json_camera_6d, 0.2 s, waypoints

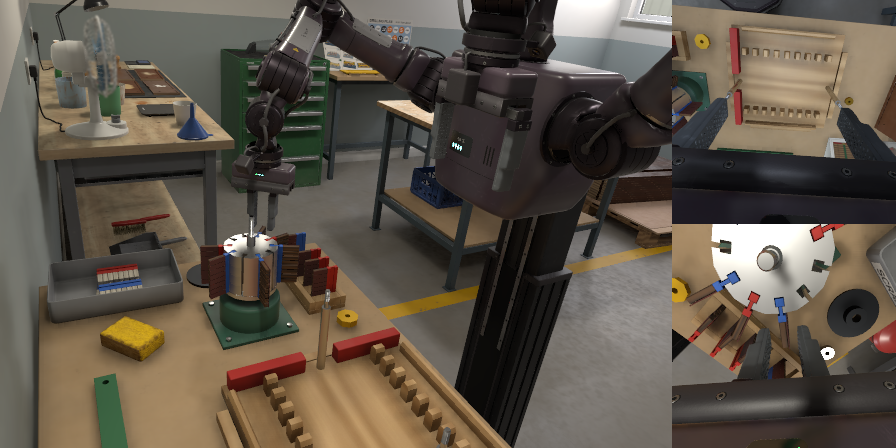R -145 -4 984, -9 90 42, -98 -16 13, 26. L 165 -75 628, -9 90 43, 46 42 -79, 110. Base. Camera 609, 9 -90 -43
{"right": {"position": [-0.145, -0.004, 0.984], "rotation": [-0.185, 0.400, -0.898, -0.979, -0.159, 0.131], "gripper": 0.026}, "left": {"position": [0.165, -0.075, 0.628], "rotation": [0.886, -0.127, 0.447, 0.456, 0.418, -0.786], "gripper": 0.110}, "base": [0.000, 0.000, 0.000]}

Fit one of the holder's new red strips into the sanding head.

{"right": {"position": [-0.137, -0.019, 0.982], "rotation": [-0.427, 0.349, -0.834, -0.900, -0.256, 0.353], "gripper": 0.029}, "left": {"position": [0.166, -0.075, 0.628], "rotation": [0.886, -0.127, 0.447, 0.456, 0.417, -0.786], "gripper": 0.110}, "base": [0.000, 0.000, 0.000]}
